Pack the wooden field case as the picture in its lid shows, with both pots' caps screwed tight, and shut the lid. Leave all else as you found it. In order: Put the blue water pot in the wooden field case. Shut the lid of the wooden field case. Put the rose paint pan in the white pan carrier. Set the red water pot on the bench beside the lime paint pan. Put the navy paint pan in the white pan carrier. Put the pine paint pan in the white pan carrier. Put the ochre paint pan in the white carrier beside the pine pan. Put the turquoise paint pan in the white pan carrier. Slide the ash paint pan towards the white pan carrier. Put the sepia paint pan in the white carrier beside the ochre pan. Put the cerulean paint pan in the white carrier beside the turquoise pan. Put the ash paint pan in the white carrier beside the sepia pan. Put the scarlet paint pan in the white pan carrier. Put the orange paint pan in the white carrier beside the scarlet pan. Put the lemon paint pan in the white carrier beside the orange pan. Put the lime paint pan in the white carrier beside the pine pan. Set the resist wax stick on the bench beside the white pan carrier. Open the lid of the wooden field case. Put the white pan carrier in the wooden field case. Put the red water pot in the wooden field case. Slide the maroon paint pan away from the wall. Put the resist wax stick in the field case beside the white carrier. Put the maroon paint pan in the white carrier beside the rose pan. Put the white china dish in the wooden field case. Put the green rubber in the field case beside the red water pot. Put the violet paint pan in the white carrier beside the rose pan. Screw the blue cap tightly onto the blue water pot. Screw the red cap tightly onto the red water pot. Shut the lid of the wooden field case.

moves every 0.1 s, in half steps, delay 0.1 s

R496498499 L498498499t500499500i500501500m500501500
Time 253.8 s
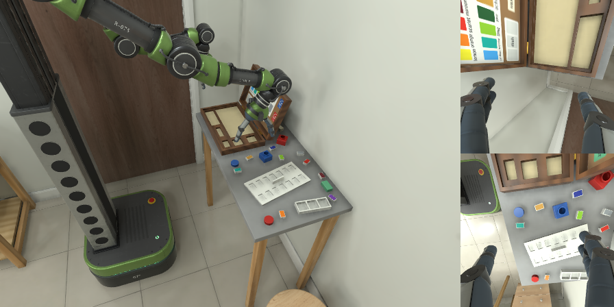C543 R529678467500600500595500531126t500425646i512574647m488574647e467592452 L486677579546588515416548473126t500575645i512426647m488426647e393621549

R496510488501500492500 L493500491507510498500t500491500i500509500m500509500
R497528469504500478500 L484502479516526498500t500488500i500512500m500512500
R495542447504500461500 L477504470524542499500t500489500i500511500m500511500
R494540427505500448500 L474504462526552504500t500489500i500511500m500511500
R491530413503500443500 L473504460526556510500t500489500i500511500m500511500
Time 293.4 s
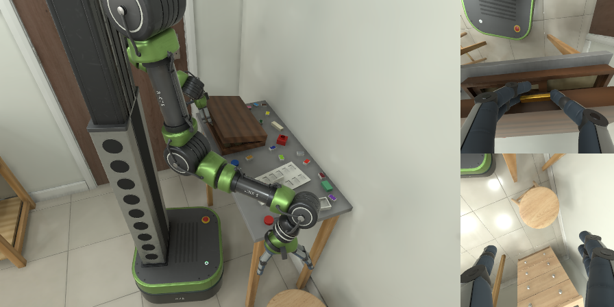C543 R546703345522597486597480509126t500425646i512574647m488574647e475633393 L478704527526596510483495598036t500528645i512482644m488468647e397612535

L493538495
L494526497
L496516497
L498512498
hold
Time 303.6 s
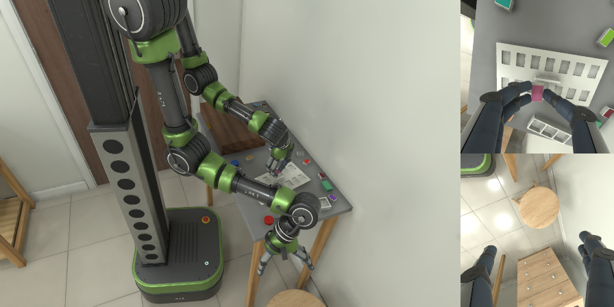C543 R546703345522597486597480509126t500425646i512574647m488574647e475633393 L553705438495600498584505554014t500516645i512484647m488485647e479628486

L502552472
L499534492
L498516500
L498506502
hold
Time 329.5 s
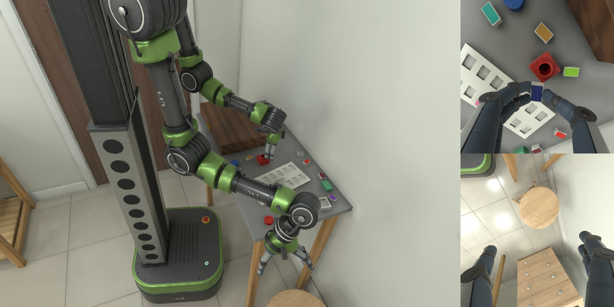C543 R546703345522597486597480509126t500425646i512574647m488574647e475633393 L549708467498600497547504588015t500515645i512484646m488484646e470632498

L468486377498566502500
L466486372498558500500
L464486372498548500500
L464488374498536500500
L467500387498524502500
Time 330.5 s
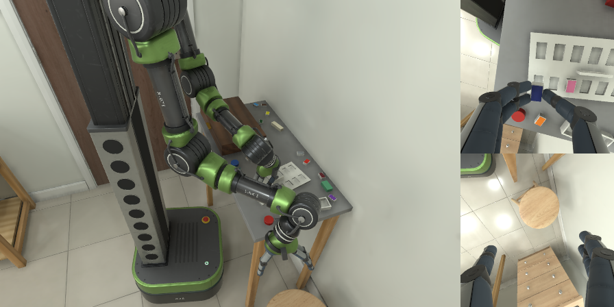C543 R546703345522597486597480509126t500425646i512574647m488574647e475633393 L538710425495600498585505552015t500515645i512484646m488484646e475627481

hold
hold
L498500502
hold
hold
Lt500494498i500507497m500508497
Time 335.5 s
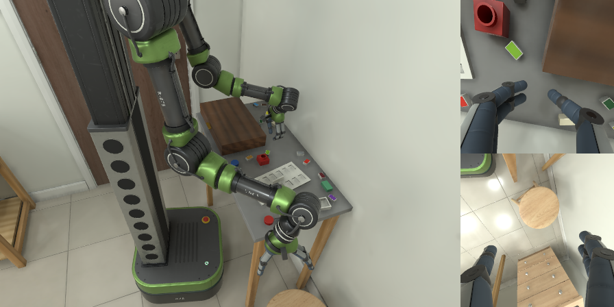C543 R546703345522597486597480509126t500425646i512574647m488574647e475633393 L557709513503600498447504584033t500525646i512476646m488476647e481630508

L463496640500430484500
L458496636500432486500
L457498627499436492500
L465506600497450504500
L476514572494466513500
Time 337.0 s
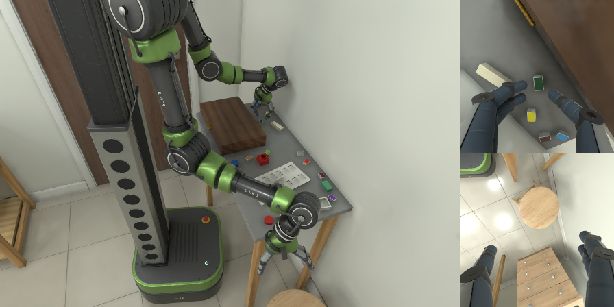C543 R546703345522597486597480509126t500425646i512574647m488574647e475633393 L547711549505600499408505538033t500525646i512476646m488476647e481630518

L500498500
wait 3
L498516500
L498532500
L498546500
L498546502t500495500i500504500m500504500
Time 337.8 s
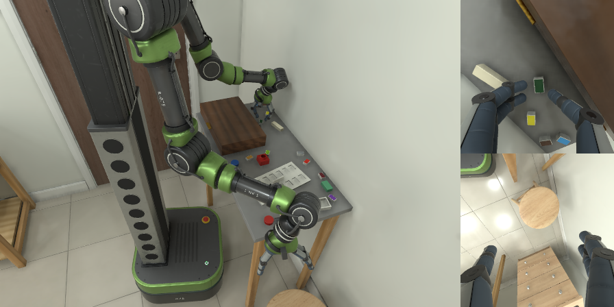C543 R546703345522597486597480509126t500425646i512574647m488574647e475633393 L547715549505600499408505538033t500525646i512476646m488476647e483629519

L498536502t500488500i500512500m500512500
L498522500t500496499i500502500m500502500
Lt500497500i500502500m500502500
L498502500t500499500i500501500m500501500
Lt500495499i500504499m500505499
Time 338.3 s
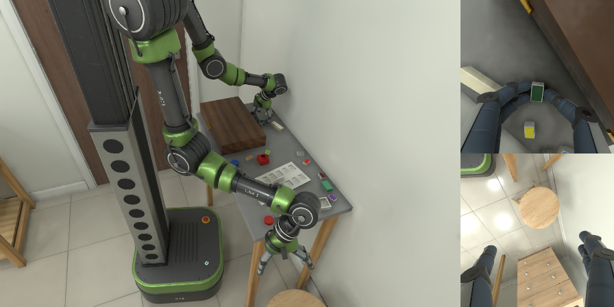C543 R546703345522597486597480509126t500425646i512574647m488574647e475633393 L547720549505600499408505538019t500518646i512482647m488482647e485628520

Lt500492497i500506498m500507498
Lt500491497i500507498m500507498
hold
hold
L498472500
L499446496500504500500
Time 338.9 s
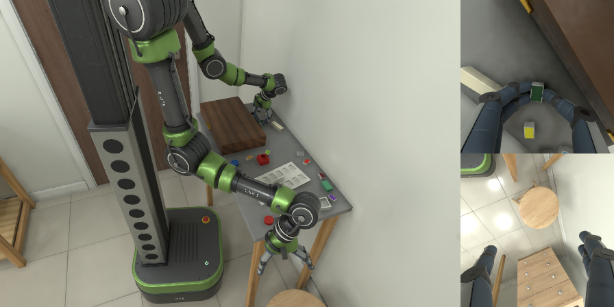C543 R546703345522597486597480509126t500425646i512574647m488574647e475633393 L547720549505600499408505538015t500515645i512484646m488484646e485628520

L506428473502520500500
L514432443502540500500
L521448418502558500500
L523468402502570502500
L522482396502576502500
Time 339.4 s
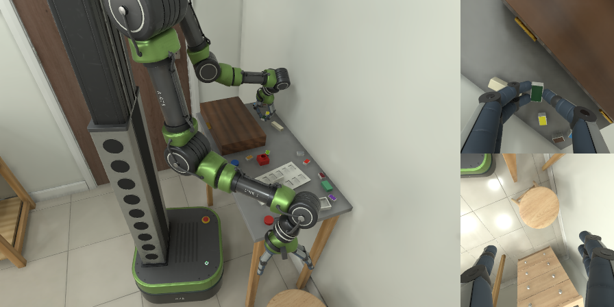C543 R546703345522597486597480509126t500425646i512574647m488574647e475633393 L550708539505600499419505559015t500515645i512484646m488484646e479631514

L522488394502578502500
L518492393502576502500
L514494393502576502500
L512496393500576502500
L510494392500578500500
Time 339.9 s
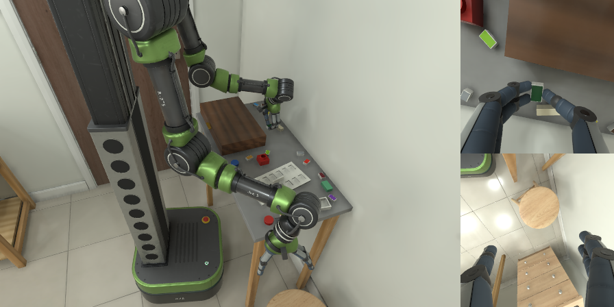C543 R546703345522597486597480509126t500425646i512574647m488574647e475633393 L554706517501600499463501593015t500515645i512484646m488484646e475632507

L508496392498578500500
L504496394498578500500
L502496393498576502500
L500494395498576502500
L498494395498576502500
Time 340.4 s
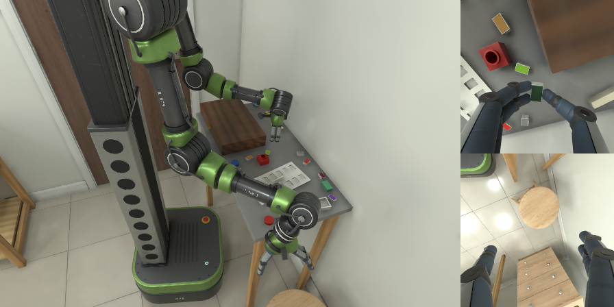C543 R546703345522597486597480509126t500425646i512574647m488574647e475633393 L556705494499600498520502598015t500515645i512484646m488484646e472632503

L494494394498576500500
L492496392496576499500
L490496392496576499500
L486496393496578501500
L484496395496576501500
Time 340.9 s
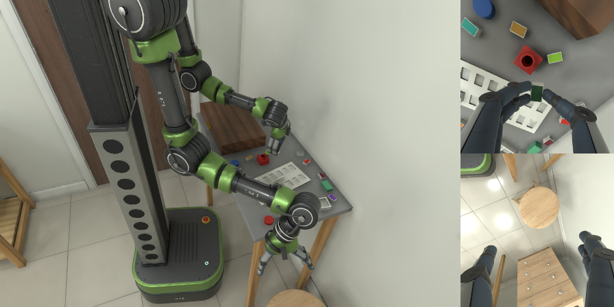C543 R546703345522597486597480509126t500425646i512574647m488574647e475633393 L555704470497600498569503572015t500515645i512484646m488484646e470632500

L483506403496570501500
L485518417494560499500
L489534446496540499500
L493544475
L497538494
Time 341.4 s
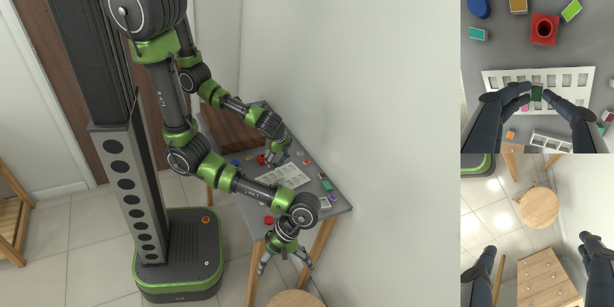C543 R546703345522597486597480509126t500425646i512574647m488574647e475633393 L552708453496600498593505535015t500515645i512484646m488484646e470632497

L498526500
L498510502
hold
hold
hold
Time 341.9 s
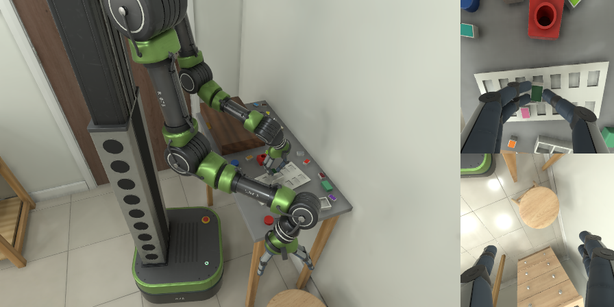C543 R546703345522597486597480509126t500425646i512574647m488574647e475633393 L552712452496600498594505534015t500515645i512484646m488484646e471632497

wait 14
L497504504500482500500
L497510504500466500500
L497522504500466500500
L500530502500476500500
L497530504
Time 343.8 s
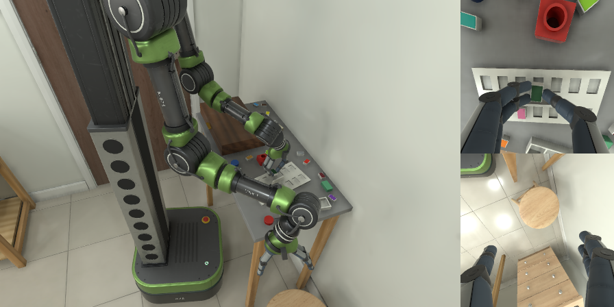C543 R546703345522597486597480509126t500425646i512574647m488574647e475633393 L552715452496600497587505549015t500515645i512484646m488484646e473631495

L498522502
hold
hold
hold
Lt500495498i500505498m500505498
Lt500498499i500502499m500502499
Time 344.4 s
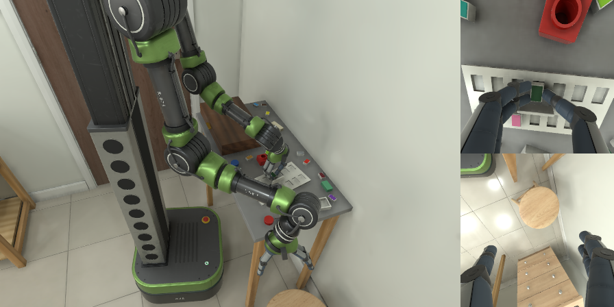C543 R546703345522597486597480509126t500425646i512574647m488574647e475633393 L552718453496600497586505551015t500515645i512484646m488484646e474631494

Lt500501500i500499500m500499500
Lt500502500i500498500m500498500
Lt500502500i500497500m500497500
Li500498500m500498500
Lt500501500i500499500m500499500
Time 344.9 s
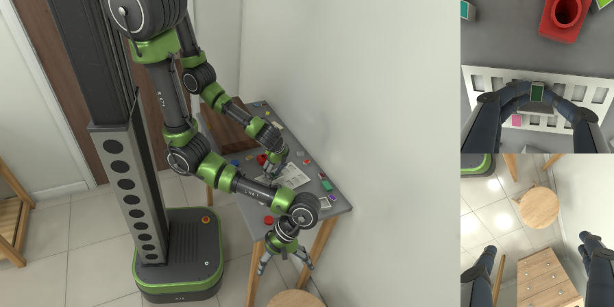C543 R546703345522597486597480509126t500425646i512574647m488574647e475633393 L552718453496600497586505551020t500518645i512481646m488481646e474631494

hold
Li500501500
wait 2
L497478504500490500500
L495458507500476500500
L490452511502456500500t500501500
L486464514502438502500t500505500i500496500m500496500
L486478516504428503500t500506500i500495500
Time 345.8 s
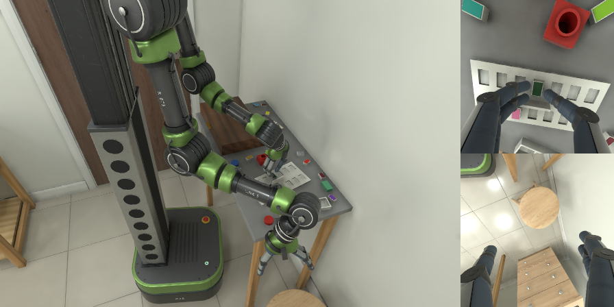C543 R546703345522597486597480509126t500425646i512574647m488574647e475633393 L551713454496600497576505565021t500519645i512481646m488480646e474631494

L486486516504422503500m500496500
L485492518504422501500
L485492518502422498500
L483494518499422496500
L482496518493424491500
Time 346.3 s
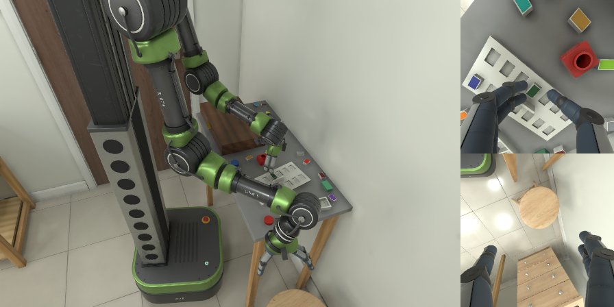C543 R546703345522597486597480509126t500425646i512574647m488574647e475633393 L549710457499600496529504596031t500525645i512477646m488476647e477629492

L482498518488426486500
L481498520484426482500
L483498520480426481500
L483498520478428483500
L483498518476428485500
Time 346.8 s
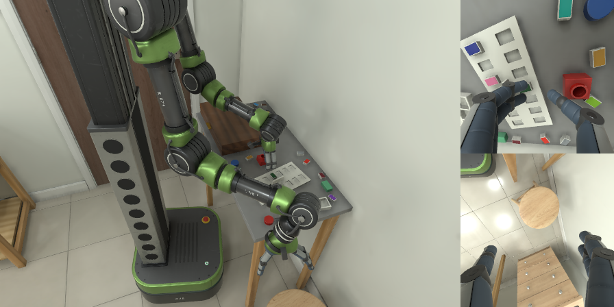C543 R546703345522597486597480509126t500425646i512574647m488574647e475633393 L545710460514598489476514596031t500525645i512476646m488476647e471632497

L483498518474428486500
L483498518473428490500
L483498518474428495500
L483498518476426501500
L483498518477426507500
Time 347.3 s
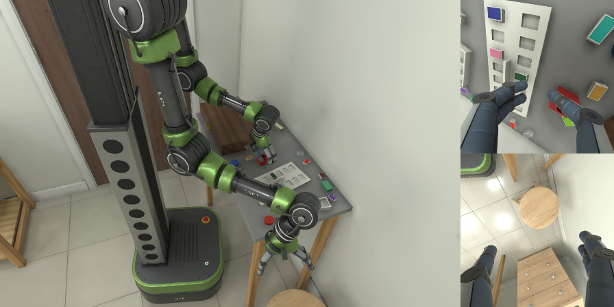C543 R546703345522597486597480509126t500425646i512574647m488574647e475633393 L543709464529594483433533566031t500525645i512476646m488476647e464634504

L483498518476426511500
L486496516476426513500
L486498516478426513500
L484498516480428515500
L484498516483428518500
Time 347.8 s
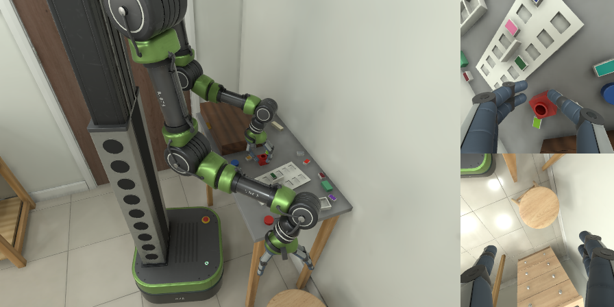C543 R546703345522597486597480509126t500425646i512574647m488574647e475633393 L540709467531594484407534515031t500525645i512476646m488476647e460634507

L486496516485428522500
L486496516488428527500
L488496517492428529500
L488498517498428530500
L488498515500428530500
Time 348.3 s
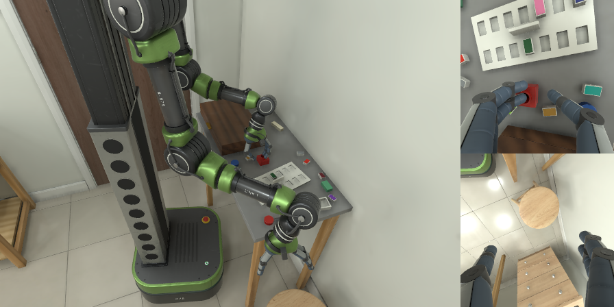C543 R546703345522597486597480509126t500425646i512574647m488574647e475633393 L537709470521597490409516462031t500525645i512476646m488476647e460634507

L488498515504428529500
L488496515506428527500
L488496515507426525500
L488498515507426521500
L486498516506424515500
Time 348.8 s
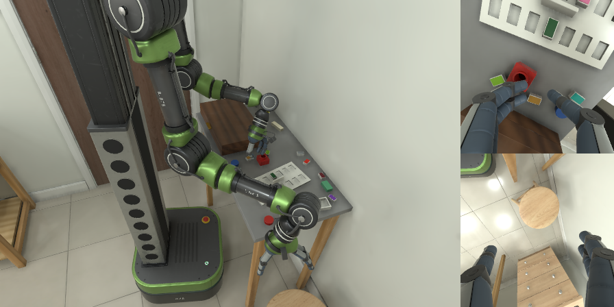C543 R546703345522597486597480509126t500425646i512574647m488574647e475633393 L534708474503600500440502420031t500525645i512476646m488476647e461634508

L484498516505422507500
L484498516504422503500
L484498516504422499500
L483498518504422497500
L483498518504422497500
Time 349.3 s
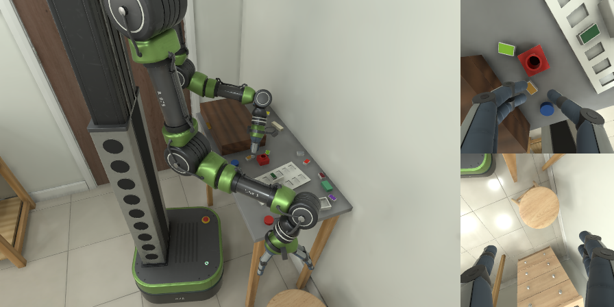C543 R546703345522597486597480509126t500425646i512574647m488574647e475633393 L531708477496600504493504400031t500525645i512476646m488476647e451634510

L483496518503422494500
L484498516503424494500
L486506512503438494500
L491514509503454496500
L493516505500474498500
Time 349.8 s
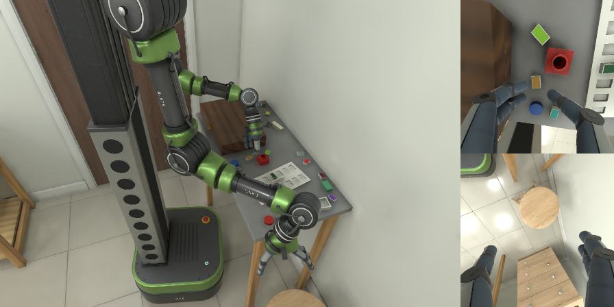C543 R546703345522597486597480509126t500425646i512574647m488574647e475633393 L528709480497600505545505411031t500525645i512476646m488476647e440633513

L496514503
hold
hold
hold
hold
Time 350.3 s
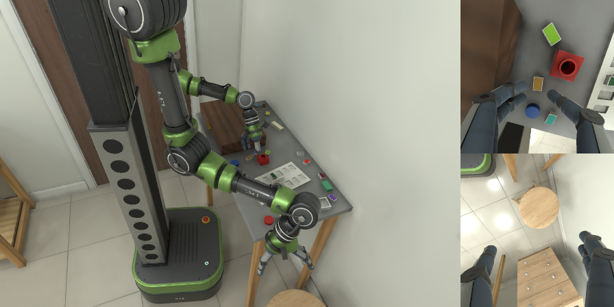C543 R546703345522597486597480509126t500425646i512574647m488574647e475633393 L528711481497600504552505415031t500525645i512476646m488476647e439633513

L498516502
L499534504
L499546504
L500546502t500497500i500504500m500504500
L500534500t500489500i500511500m500512500
L498522500t500498500i500502500m500502500
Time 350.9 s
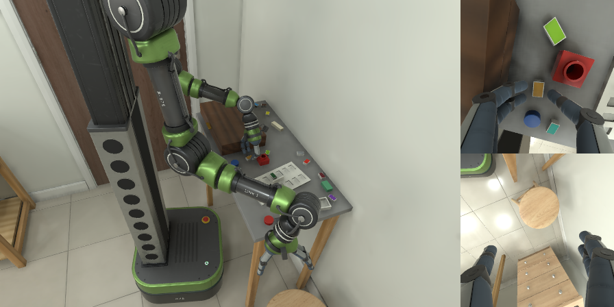C543 R546703345522597486597480509126t500425646i512574647m488574647e475633393 L528718481497600504552505415028t500523645i512478646m488478647e442634512

L498510500t500499500i500502500m500502500
Lt500496500i500505500m500505500
Lt500496500i500505500m500505500
Lt500496500i500505500m500505500
Lt500498499i500501499m500502499
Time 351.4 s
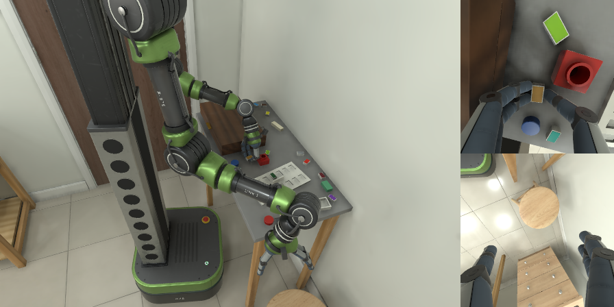C543 R546703345522597486597480509126t500425646i512574647m488574647e475633393 L528720481497600504552505415016t500518645i512484647m488484647e442634512

Lt500495498i500504498m500504498
Lt500492496i500506497m500506497
Lt500492497
Li500506498m500507498
hold
L500484500
L500460500500502500500
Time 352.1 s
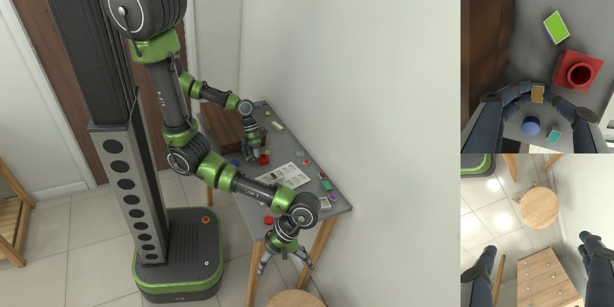C543 R546703345522597486597480509126t500425646i512574647m488574647e475633393 L528720481497600504552505415015t500517645i512485646m488485647e442634512

L504446488500516500500
L512448471500538500500
L520460456498560500500
L525472449498570500500
L525482447498574500500
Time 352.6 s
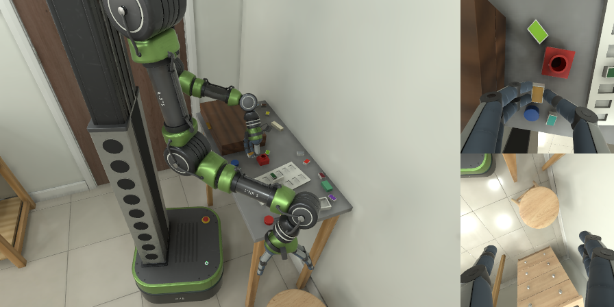C543 R546703345522597486597480509126t500425646i512574647m488574647e475633393 L531711476498600505531505405015t500517645i512485646m488485647e446634511

L525486447498574500500
L525488447498576500500
L523490447498576500500
L523492447498574500500
L525492447500574500500
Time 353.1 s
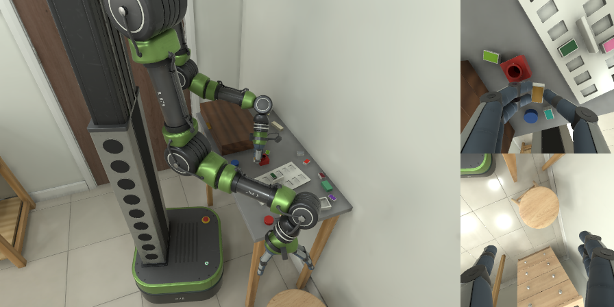C543 R546703345522597486597480509126t500425646i512574647m488574647e475633393 L536709464502600504476504403015t500517645i512485646m488485647e461634507

L525492447500574500500
L525492447500574500500
L523492447500574500500
L525492447502574500500
L520502456502562500500
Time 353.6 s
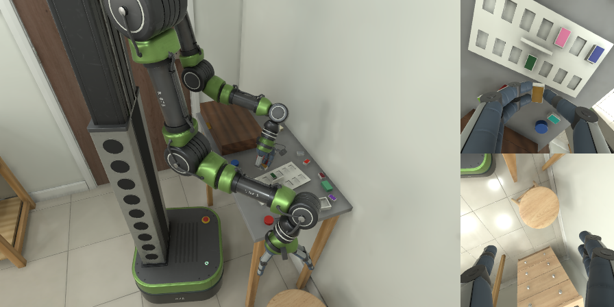C543 R546703345522597486597480509126t500425646i512574647m488574647e475633393 L542708453504600503429505430015t500517645i512485646m488485647e478630498

L512520471502538500500
L504530488500518500500
L498526498
L498514502
hold
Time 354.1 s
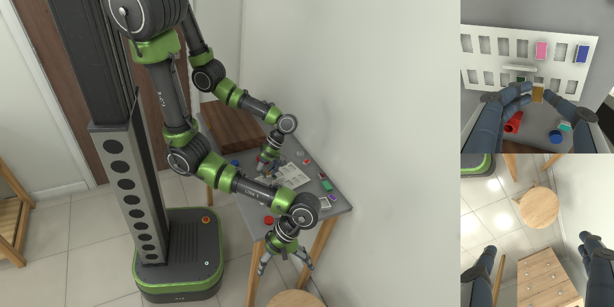C543 R546703345522597486597480509126t500425646i512574647m488574647e475633393 L545712448505600503414505448015t500517645i512485646m488485647e484628493

hold
hold
hold
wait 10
L500510502500498500500
L499520504
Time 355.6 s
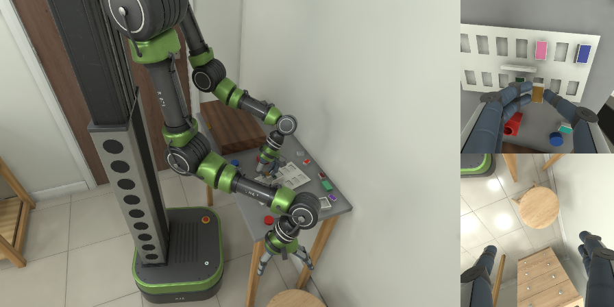C543 R546703345522597486597480509126t500425646i512574647m488574647e475633393 L544712448505600503415505448015t500517645i512485646m488485647e484628493

L499528504
L497528504
L498522502
L498514500
hold
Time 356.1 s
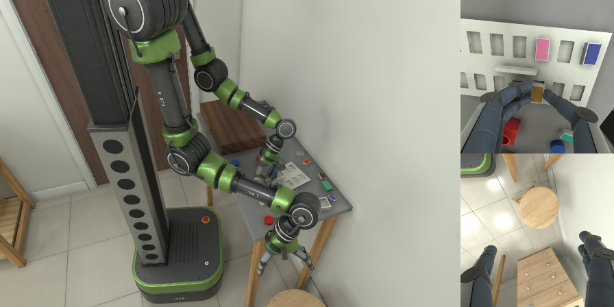C543 R546703345522597486597480509126t500425646i512574647m488574647e475633393 L545718448504600503415505448015t500517645i512485646m488485647e487627492

L498502502
L498500502
Lt500495499i500505499m500506498
Lt500498500i500502500m500502500
Lt500501500i500499500m500499500
Lt500502500i500498500m500498500
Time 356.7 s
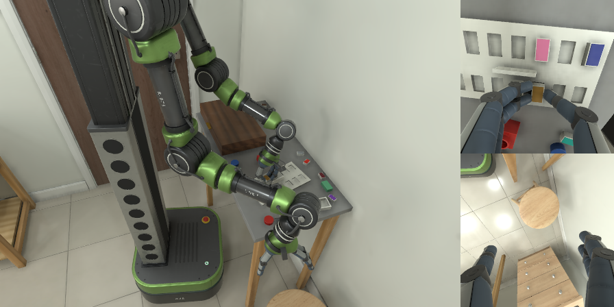C543 R546703345522597486597480509126t500425646i512574647m488574647e475633393 L545718448505600503415505448016t500517645i512484647m488484647e487626492

Li500498500m500498500
hold
Lt500501500
hold
hold
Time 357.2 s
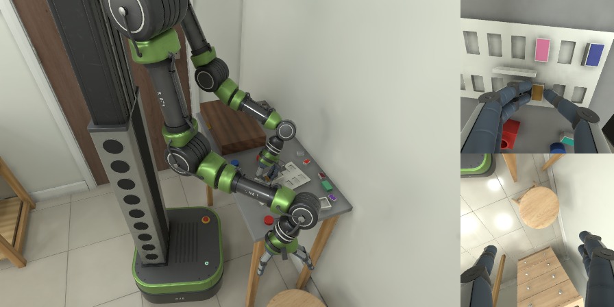C543 R546703345522597486597480509126t500425646i512574647m488574647e475633393 L545718448505600503415505448020t500520644i512482647m488482647e487626492

Lt500501500
hold
Lt500501499
hold
Lt500499500
Li500499500m500499500
hold
Lm500498500
hold
R494498515498488502500t500508500i500492500m500492500 L496486503
R487498541495470507500t500512500i500488500m500488500 L491466509498500498500
R481498566490448511500t500511500i500489500m500489500 L476444527497500494500t500501501
R477498586488434515500t500510499i500490499m500490499 L455432551496500487500i500499500
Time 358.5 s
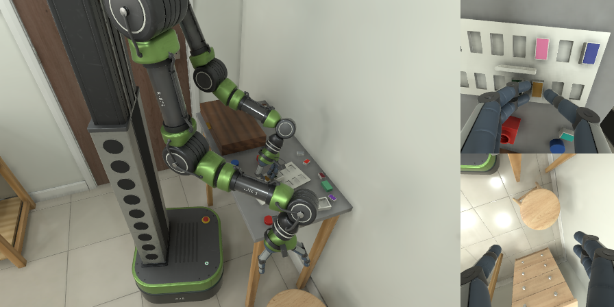C543 R545703350520597487596483524109t500436646i512562647m488562647e471634395 L544714449506600502415506448021t500519645i512482647m488481647e482629495

R472498593488426515500t500511500i500489500m500489500 L434430572492500481500
R471498597488424515500t500511500i500489500m500489500 L422434584493500477500t500501500
R471498595490424515500t500512500i500488500m500488500 L419438590491500477500
R473500595490424515500t500511500i500489500m500489500 L419442590491500477500
R473500593492424515500t500511500i500489500m500489500 L419444592491500477500
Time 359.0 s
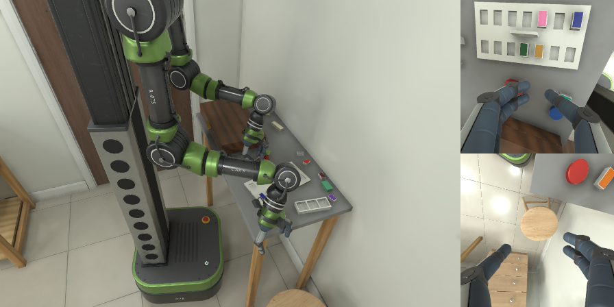C543 R539703370516598488570497572075t500453646i512545647m488545647e458634400 L529700466521598496417516447023t500521645i512481647m488481647e453634510

R473500593492422515500t500511500i500488500m500488500 L417446592493500475500
R473500593492422513500t500512500i500488500m500488500 L417446592493500475500
R473500595494422513500t500503500i500498500m500498500 L417446592493500475500
R471500595494422513500t500512497i500491498m500491498 L417448590493500475500
R472500593496422514500t500503499i500498499m500498499 L420450586493500477500
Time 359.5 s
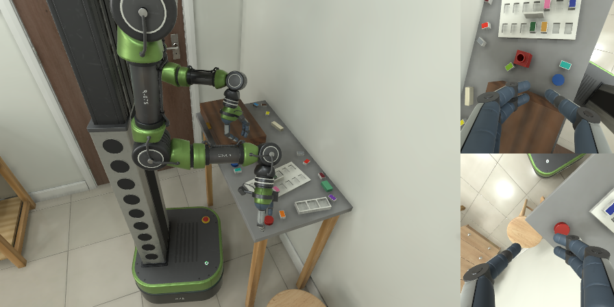C543 R534703390512599490519507598049t500467645i512533646m488533646e448633397 L512689485538592490420527446023t500521645i512481647m488481647e421628516

R472500593496422512500t500512497i500491498m500491498 L432456574493500479500
R475500594498422512500t500499501i500499501m500499501 L448466556496500483500
R473502593498422512500t500505500i500496500m500496500 L467478536497500490500
R475502594498422512500t500495502i500502501m500502501 L483488518
R475500594498422512500 L493496507500500498500
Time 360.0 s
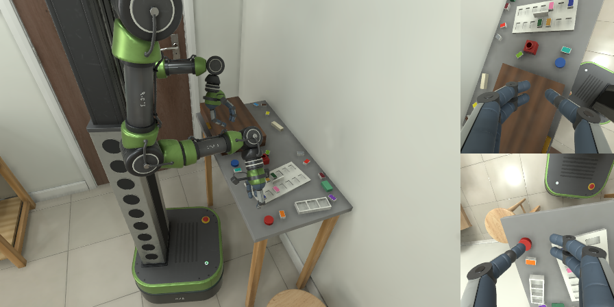C543 R528703410507599492462510592037t500473645i512527646m488527646e444632389 L502682496548587486424533445023t500521645i512481647m488481647e404620504

R475500596501422510500t500496501 L498500502
R475500596503422510500
R473500595503422510500
R473500595503422510500
R475500596503422510500
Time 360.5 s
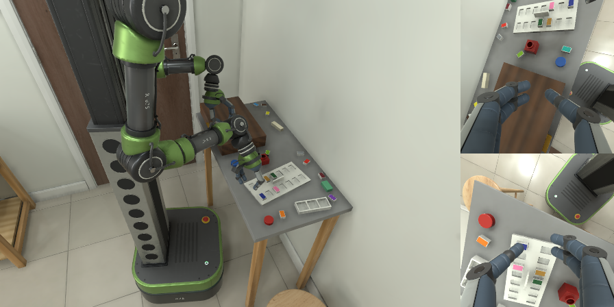C543 R523703431503600494417506555042t500470646i512529646m488529646e446632384 L502682496548587486424534445023t500521645i512481647m488481647e403620504

R475502596505422511500
R475504596505420509500
R475506596507420509500
R475510596507422509500
R479518586507430509500
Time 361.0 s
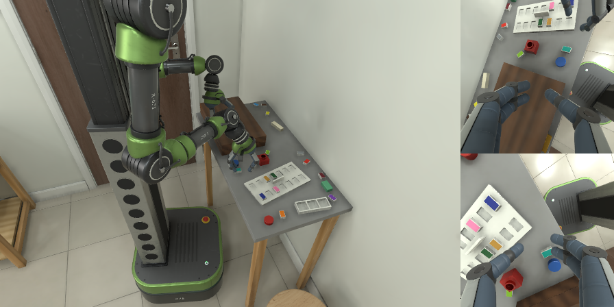C543 R517704451499600497400499500042t500470646i512529646m488529646e451632384 L502682496548587486424534445023t500521645i512481647m488481647e403620504

R483530570505442507500
R489534549505460505500
R493528525
R497518510
R498510502
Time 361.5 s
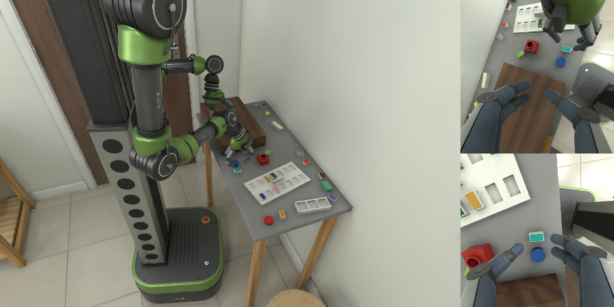C543 R515710461496600498404496472042t500470646i512529646m488529646e453633387 L502682496548587486424534445023t500521645i512481647m488481647e403620504

R500506500
R500504500
hold
hold
hold
hold
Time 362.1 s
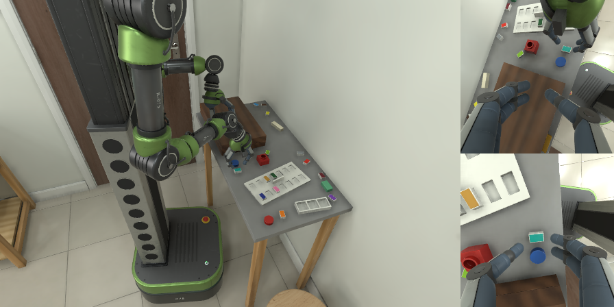C543 R515711461496600499404496472042t500470646i512529646m488529646e454633387 L502682496548587486424534445023t500521645i512481647m488481647e403620504

hold
hold
R500500498 L500500500
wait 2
L500500498
hold
R500500500
R500502500 L500500500
R500516502
R500532502
